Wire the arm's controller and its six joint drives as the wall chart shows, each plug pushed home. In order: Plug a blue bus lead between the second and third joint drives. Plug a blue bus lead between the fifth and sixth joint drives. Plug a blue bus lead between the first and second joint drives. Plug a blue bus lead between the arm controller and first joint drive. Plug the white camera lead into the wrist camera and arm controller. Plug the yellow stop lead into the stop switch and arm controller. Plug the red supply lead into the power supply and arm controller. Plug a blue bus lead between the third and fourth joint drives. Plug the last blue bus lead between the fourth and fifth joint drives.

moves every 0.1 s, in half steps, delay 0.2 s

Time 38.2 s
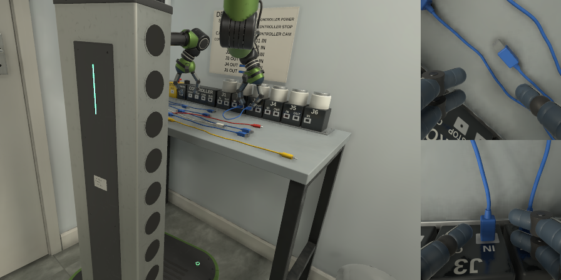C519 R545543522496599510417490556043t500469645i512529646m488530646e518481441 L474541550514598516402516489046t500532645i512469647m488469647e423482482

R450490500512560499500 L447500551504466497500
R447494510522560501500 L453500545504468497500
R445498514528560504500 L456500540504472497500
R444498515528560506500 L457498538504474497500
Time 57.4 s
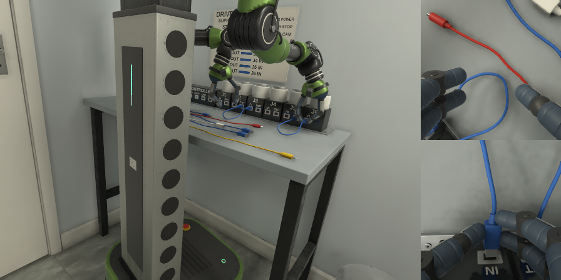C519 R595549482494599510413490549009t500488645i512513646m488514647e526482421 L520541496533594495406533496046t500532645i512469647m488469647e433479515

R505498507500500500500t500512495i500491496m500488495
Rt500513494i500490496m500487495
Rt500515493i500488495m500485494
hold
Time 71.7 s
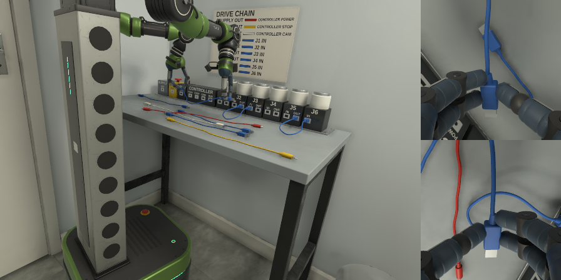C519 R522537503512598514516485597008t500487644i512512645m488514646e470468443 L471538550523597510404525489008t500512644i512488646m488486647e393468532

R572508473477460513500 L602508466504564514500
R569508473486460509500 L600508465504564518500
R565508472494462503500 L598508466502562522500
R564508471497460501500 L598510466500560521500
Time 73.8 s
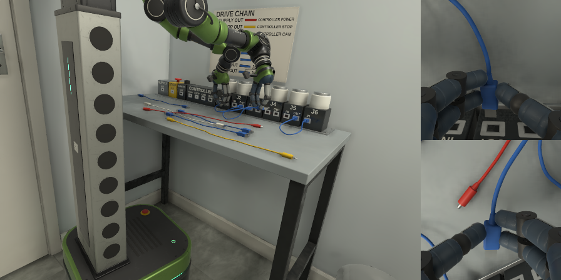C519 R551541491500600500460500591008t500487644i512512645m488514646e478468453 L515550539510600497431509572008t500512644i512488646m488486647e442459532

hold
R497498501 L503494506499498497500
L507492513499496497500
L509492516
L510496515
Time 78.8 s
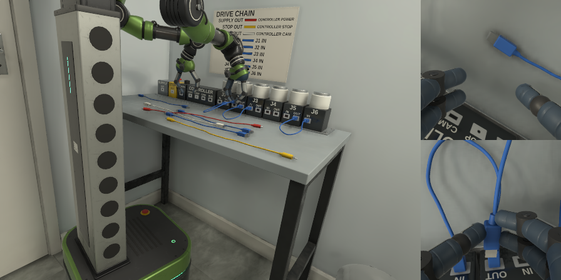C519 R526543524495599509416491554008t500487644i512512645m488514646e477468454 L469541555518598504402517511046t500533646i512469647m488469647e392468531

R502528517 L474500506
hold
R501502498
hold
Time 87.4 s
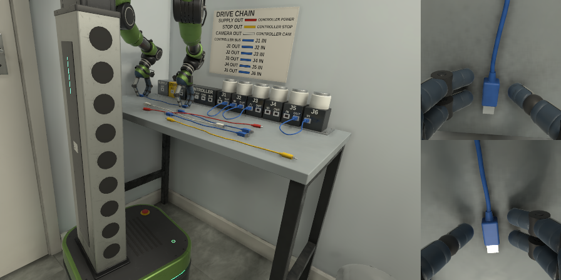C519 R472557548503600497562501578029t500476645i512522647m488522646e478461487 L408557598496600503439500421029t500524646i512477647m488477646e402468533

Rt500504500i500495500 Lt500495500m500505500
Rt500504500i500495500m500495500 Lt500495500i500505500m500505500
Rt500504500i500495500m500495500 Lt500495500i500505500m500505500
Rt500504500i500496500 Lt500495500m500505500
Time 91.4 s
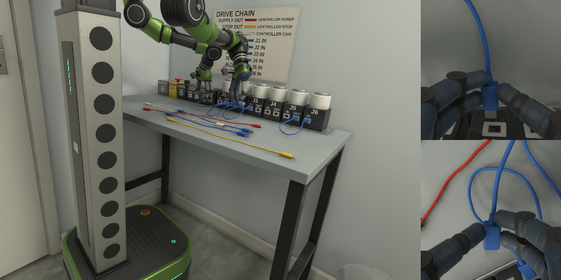C519 R531541507500600500459500591008t500487644i512512646m488513647e477468452 L495550553509600498430508571008t500513644i512489646m488487647e421466535

hold
L501496507499500497500
L506494514497498496500
L508496518
L510498519
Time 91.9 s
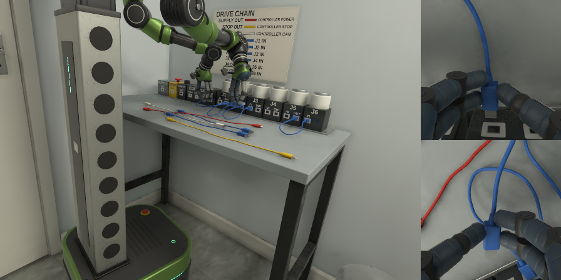C519 R531541506500600500459500591008t500487644i512512646m488513647e477468452 L496550554510599498430509571008t500513644i512489646m488487647e420466535

L509498516
L509498512
L509498509
L505498507
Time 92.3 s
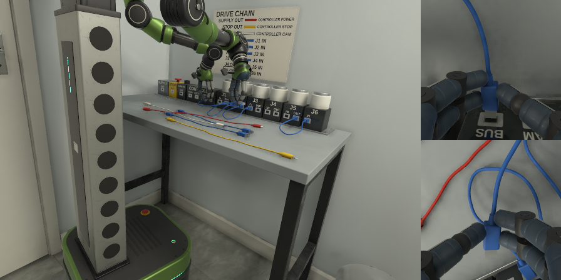C519 R531541507500600500459500591008t500487644i512512646m488513647e477468452 L497549557511599497430510570008t500513644i512489646m488487647e422466536

L503498506
hold
hold
hold
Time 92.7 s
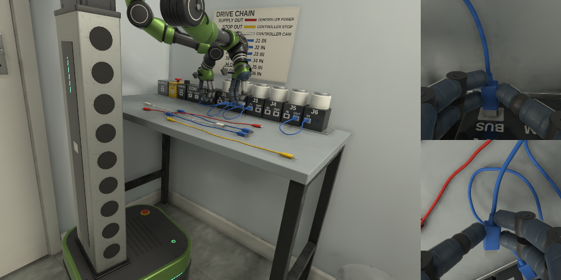C519 R531541506500600500459500591008t500487644i512512646m488513647e477468452 L498549558511599497430510570008t500513644i512489646m488487647e423466537

L503498506
L506498510
L508498511
L509496512
L512496516
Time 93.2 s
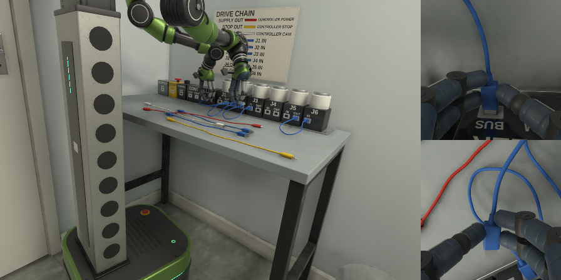C519 R531541506500600500459500591008t500487644i512512646m488513647e477468452 L499549559510599497430510570008t500513644i512489646m488486647e424465537

L514496517
L515496519
L514498517
L512496516
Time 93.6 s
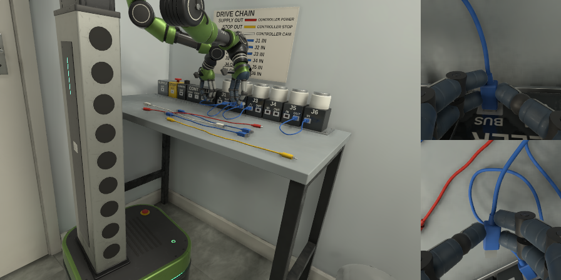C519 R531541506500600500459500591008t500487644i512512646m488513647e477468453 L500549560510599496430510570008t500513644i512488646m488486647e426465537

hold
L509498509
L504498505
L501498498
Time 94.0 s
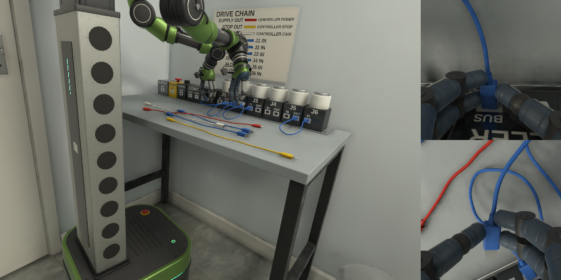C519 R531541506500600500459500591008t500487644i512512646m488513647e477468453 L500549560510599496430510571008t500512644i512488646m488486647e426465537

L497500496
L497500496
hold
hold
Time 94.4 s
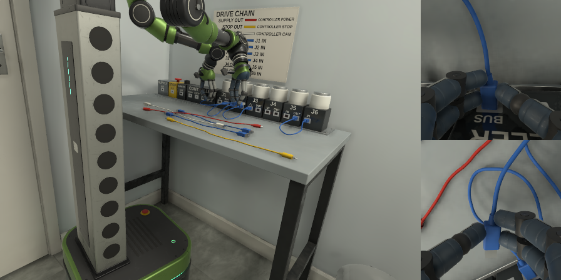C519 R532541507500600500459500591008t500487644i512512646m488513647e477468453 L499549560510599497430510570008t500512644i512488646m488486647e425465537

L500494496500500500500m500513495
R496498503500498500500 L500490496t500494497i500503498m500506497
R495498504 L501478494t500508500i500491500m500493499
R492498507500496500500 L497466489t500518502i500482501m500484500
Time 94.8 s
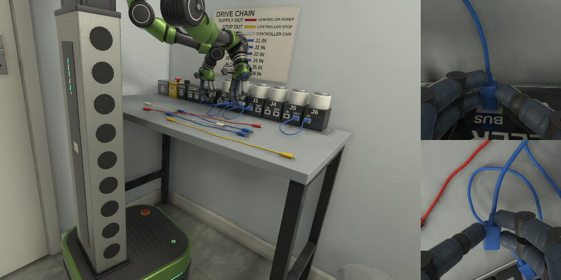C519 R531541507500600500459500591008t500487644i512512646m488513647e477468452 L499549560511599497430510570008t500512644i512488646m488486647e425465537

R487500511503492499500 L476454481500496500500t500519501i500480501m500482500
R480500521503488499500 L446454473502490501500i500487501m500487500
R465500545504476500500 L409466476501472503500t500506500m500494500
R450500568506464501500 L377482484500456504500
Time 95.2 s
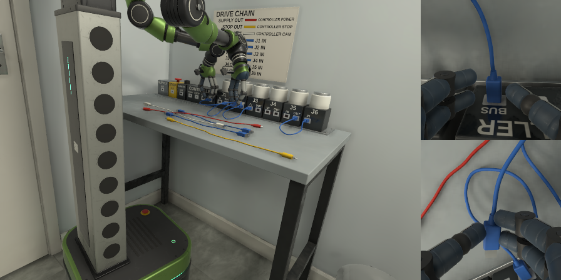C519 R530541508500600501456500590008t500487644i512512646m488513647e476468452 L498544558511599497429510570040t500529645i512472646m488472647e419466536

R437502587510456503500 L354496492500444504500
R432504593510452503500 L345500496500440500500
R429504594510450503500 L345500496500438496500
R430504592510450503500 L346500495498438495500
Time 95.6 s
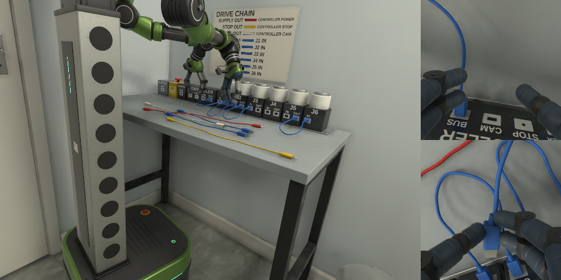C519 R522542520499600504439496579008t500487644i512512646m488513647e477468455 L478540555509600500414508550046t500533645i512470647m488469647e401468533

R433508591512452504500 L347500493497438496500
R441514589511456506500 L352500493496440498500
R463530569507468504500 L383500494497452501500
R488540548 L420500496498468504500
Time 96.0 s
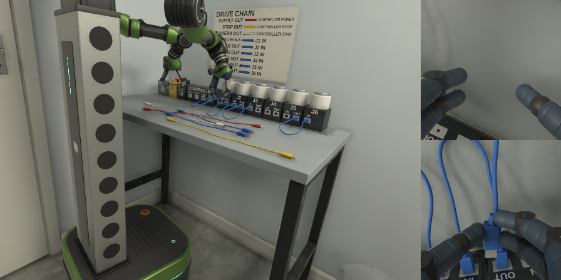C519 R510543536496600509419491558008t500487644i512512646m488513647e478468460 L452540554512599503402511516046t500533645i512470647m488469647e379465527

R501534523 L461500497
R504520509502498501500 L483500498499494502500
hold
hold
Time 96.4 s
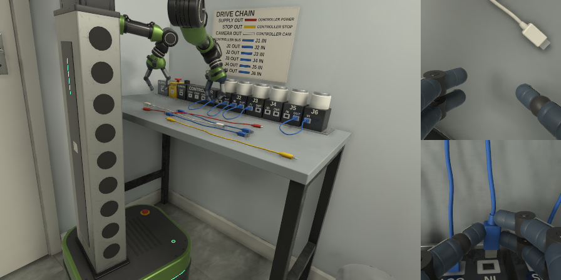C519 R507549544493599510413489549008t500487644i512512646m488513647e479467466 L439541554510599504401510497046t500533645i512470647m488469647e372463522

hold
R499498497
R502498501
R510498507500502500500
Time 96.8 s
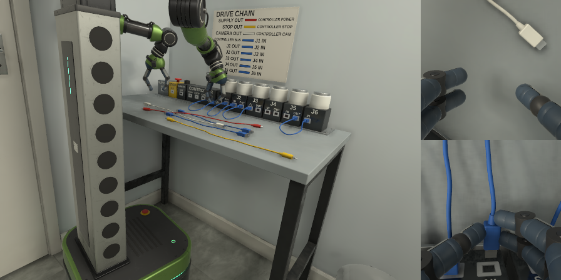C519 R508549544493599510413489548008t500487644i512512646m488513647e479467466 L438541554510599504401511497046t500533645i512470647m488469647e372462522

R513496514500504500500
R514498517
R512498516
R511498513
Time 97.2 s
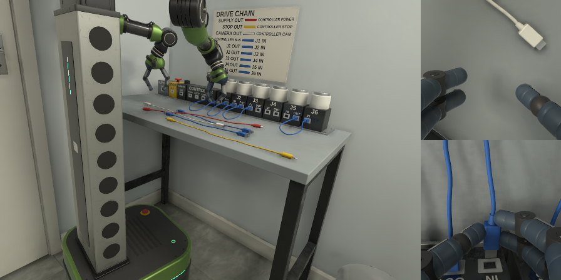C519 R509549546493599510414489549008t500487644i512512646m488513647e480467468 L438541554510599504401510497046t500533645i512470647m488469647e372462522

R509498509
R507498508
R505498507
hold
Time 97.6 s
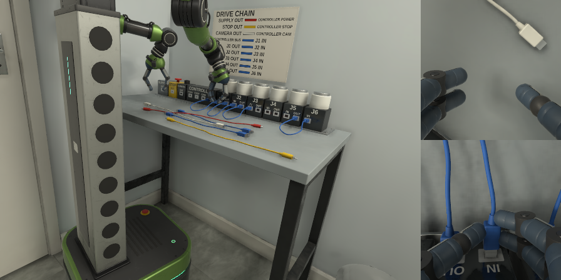C519 R511549548493599510414489550008t500487644i512512646m488514647e481466471 L438541554510599504401510497046t500533645i512470647m488469647e372462522

hold
hold
R505498507
R509498509
R511496513
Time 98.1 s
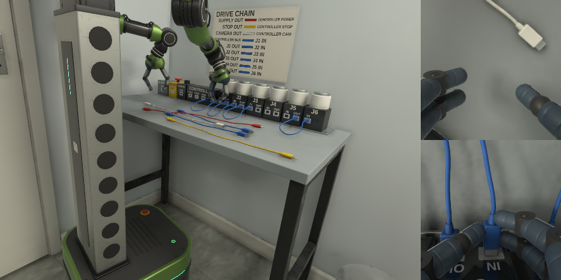C519 R511549548493599510414489550008t500487644i512512646m488514647e481466472 L438540554510599504401511497046t500533645i512470647m488469647e372462522

R511496513
R512496516
R513496518
R514496521
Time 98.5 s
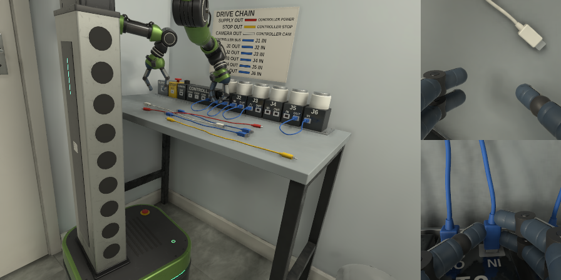C519 R512549549493599509414489550008t500488644i512512646m488514647e481465473 L438540554510599504401511497046t500533645i512470647m488469647e372462522

R515496522
hold
L502500501
R508496511
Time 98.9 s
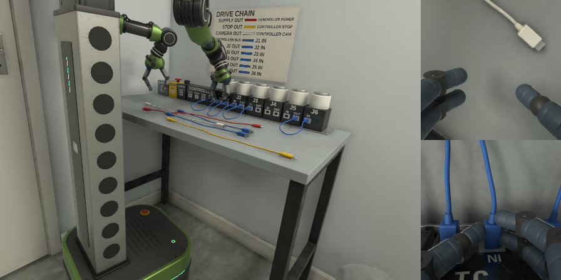C519 R513549550492599509414489550008t500488644i512512646m488514647e482465475 L438540553511599504401511497046t500533645i512470647m488469647e372462522

R503496506
R500498500
R497498496
R497498496
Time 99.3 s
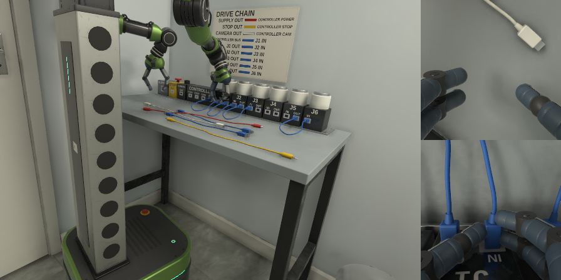C519 R513549550493599509414489550008t500488644i512512646m488514647e482465474 L438540553511599504401511497046t500533645i512470647m488469647e372463522

hold
hold
hold
R496494500t500510495i500492496m500488495 L499500497500498500500
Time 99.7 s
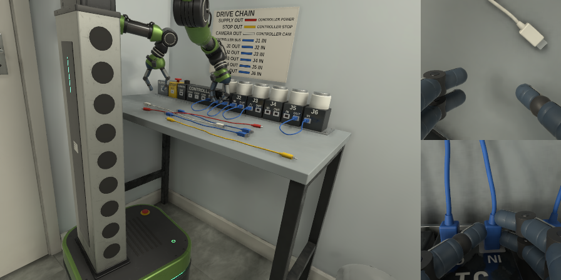C519 R513549550493599510414489550008t500488644i512512646m488514647e481466473 L439541554510599504401510497046t500533645i512470647m488469647e372463522

R496490500t500499499i500503499m500500498 L497500496500496500500
R494478499t500485501i500515500m500512499 L497500496500494500500
R491466495501502498500t500481501i500519501m500517499 L495500493503492499500
R486464483501514498500t500481501i500517501m500517500 L492500489503486499500
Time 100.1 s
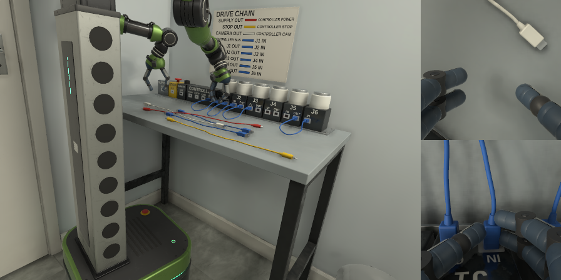C519 R512548550493599510414489550011t500486644i512513645m488514647e481466473 L439541554510599504401510496046t500533645i512470647m488469647e372462522

R483470468499528497500t500490501i500509501m500510501 L491502486501478498500
R485478447498544499500t500497500 L488502484501470498500
R490484426496556498500m500501500 L487504482501466498500
R494494410496562498500t500501500 L487504482501466498500
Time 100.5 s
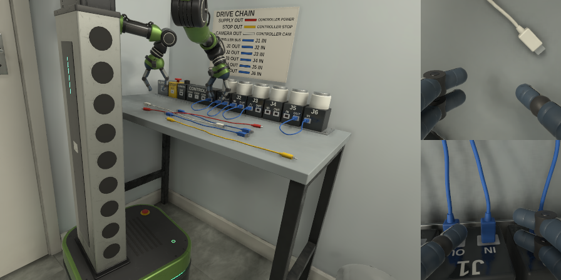C519 R510543547496599511419490558047t500467645i512530646m488531647e480467468 L437541552510599506402511486046t500533645i512470647m488469647e371462522

R498500402496564498500 L489504483500470500500
R500504398496566498500 L490504485500470500500
R501504396496566498500 L490504485499472502500
R501504396498566499500 L490504485497472501500
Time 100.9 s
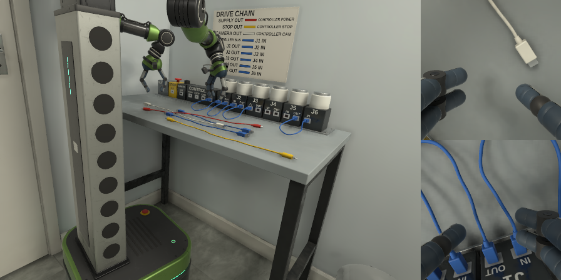C519 R510542533501599511445491583046t500468645i512531647m488531646e478468458 L435542550510599508406512468046t500533645i512470647m488469647e369461521

R501504396498564499500 L490504485497472501500
R503504397503564499500 L490504485496472503500
R503504397505564498500 L490504485498472504500
R501504396506564497500 L490504485498472504500
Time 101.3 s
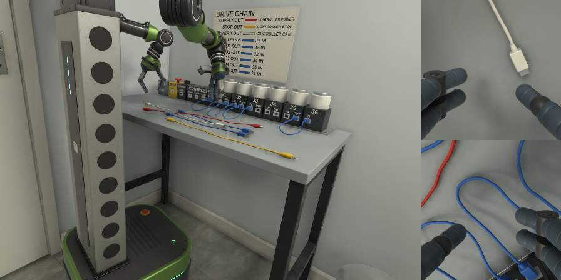C519 R510543515505599509480492598046t500468645i512531647m488531646e474468447 L434543548507599509413511453046t500533645i512470647m488469647e368461520

R501506396504564497500 L490504485497472505500
R500510398501564498500 L489508487494474506500
R502516399499564502500 L489514487494474506500
R503528402494564506500 L491526488494472508500
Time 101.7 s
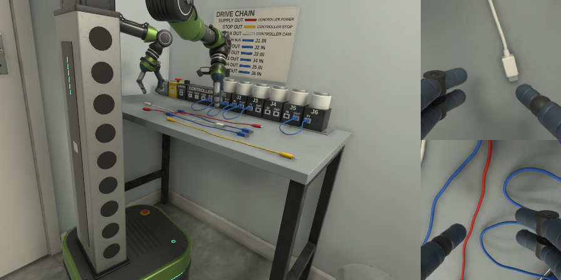C519 R511543498510599509518489598046t500468645i512531647m488531646e467466436 L432543545503600508421508439046t500533645i512470647m488469647e369461519

R504536404491562509500 L491536488494472511500
R504536420489552508500 L492536489495476509500
R503530440491538509500 L495530493497482505500
R503518465493522505500
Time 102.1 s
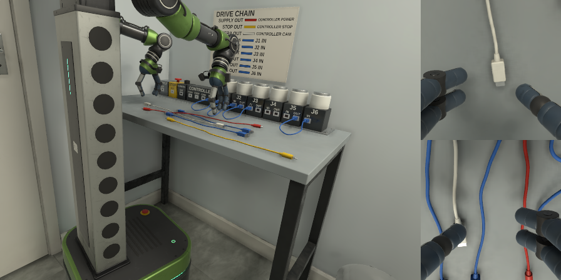C519 R511548481509600503552493585046t500468645i512531647m488531646e459465435 L430548543497600505432502427046t500533645i512470647m488469647e371462519

R500508484496510503500
R498502495 L498502499
hold
hold
